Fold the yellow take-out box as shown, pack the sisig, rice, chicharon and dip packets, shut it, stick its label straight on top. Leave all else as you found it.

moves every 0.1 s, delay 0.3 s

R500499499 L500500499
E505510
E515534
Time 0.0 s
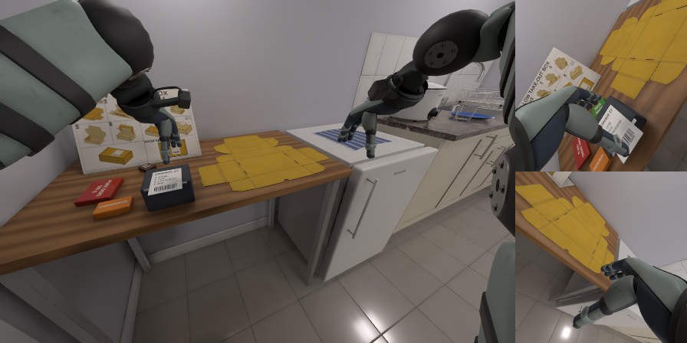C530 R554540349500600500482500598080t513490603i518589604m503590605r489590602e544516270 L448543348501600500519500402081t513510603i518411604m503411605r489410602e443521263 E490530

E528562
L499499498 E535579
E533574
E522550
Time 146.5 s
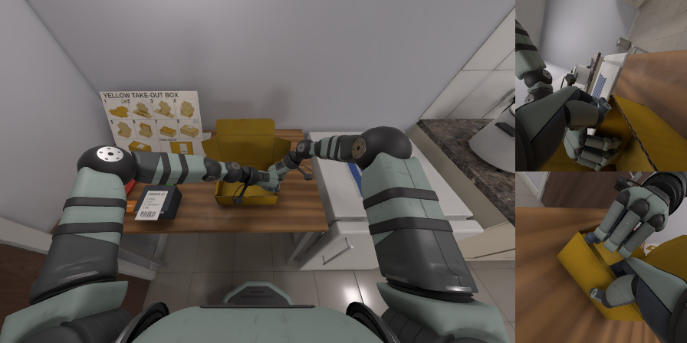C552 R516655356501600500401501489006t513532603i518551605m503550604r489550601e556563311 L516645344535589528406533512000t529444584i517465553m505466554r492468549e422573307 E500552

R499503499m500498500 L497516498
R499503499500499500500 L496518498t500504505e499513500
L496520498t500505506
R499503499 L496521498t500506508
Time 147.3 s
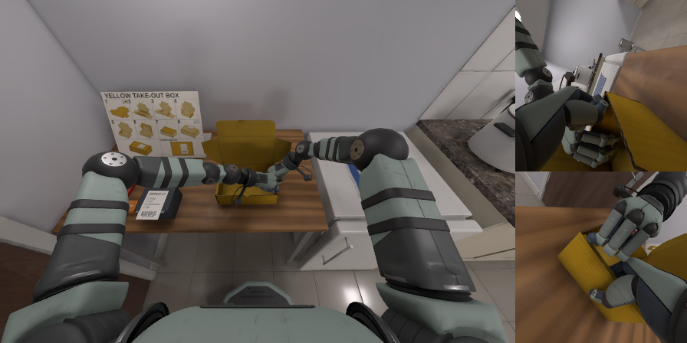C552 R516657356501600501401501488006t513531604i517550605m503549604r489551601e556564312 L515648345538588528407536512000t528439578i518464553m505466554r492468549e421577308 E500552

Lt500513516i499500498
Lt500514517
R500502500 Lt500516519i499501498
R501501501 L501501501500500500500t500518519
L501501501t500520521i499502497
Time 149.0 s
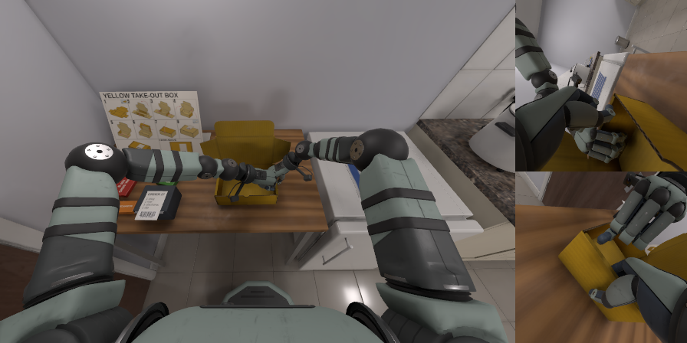C552 R515657356500600500401500487006t513531604i518550605m503549604r489551601e555564311 L512641344533590529405531511000t528458598i516464550m505466554r492468549e419570306 E500552

L500500499t500491493
R500500499t500502500i500499500m500499500 L489498502494498504500i500500501
R499499499t500499500i500501500m500501500 L474496505486495509500t500498498
R498499498r500501500 L466495507482494512500
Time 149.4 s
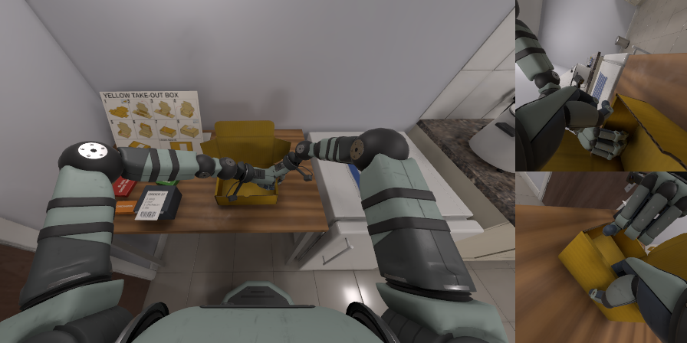C552 R515657356500600501401500487006t513531604i518550605m503549605r489551601e556564311 L511640344533590529405531511000t529447589i516464551m505466554r492468549e418569305 E500552

R498498498500499500500t500501500i500499500m500499500r500499500 L463496508481494513500t500499498i501500502
R498482499t500501500i500499500m500499500r500501500 L468503514484492512500
R499461499i500500499m500501500 L474513521490491510500
R503455498500504501500t500496500i500504500m500504500r500505500 L479521525494491508500
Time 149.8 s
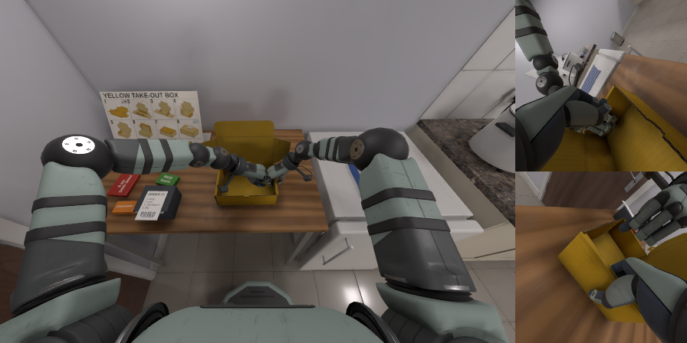C552 R515656355500600500401500487008t513530604i518551605m503550605r489552601e556564311 L497639346516598508401516498000t529446587i517464552m505466554r492468549e418561303 E500552

R507460496500509501500m500503500r500502500 L481525528496491507500
R513471496500516502500t500496500i500503500m500503500r500503500 L488519520498493505500
R518481496501523503500t500499500i500501500m500501500r500501500 L495508508
R521486495501526503500t500496500i500503500m500504500r500504500
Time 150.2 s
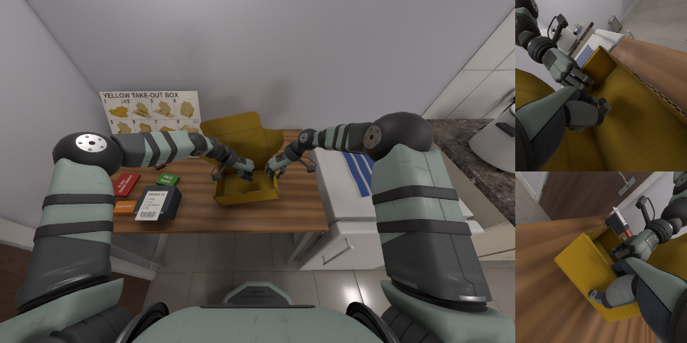C552 R516642355500600501400500491012t513528604i518553605m503552605r489554601e557554308 L487646355504600498401504484000t529445586i517464553m505466554r492468549e421563305 E500552

R521487494501527503500t500498500i500501500m500501500r500501501
R521488494501527503500t500495500i500504500m500504500r500504501
R521488495500527503500t500498500i500501500m500501500r500501500
R520488497500527502500t500495500i500504500m500504500r500505500
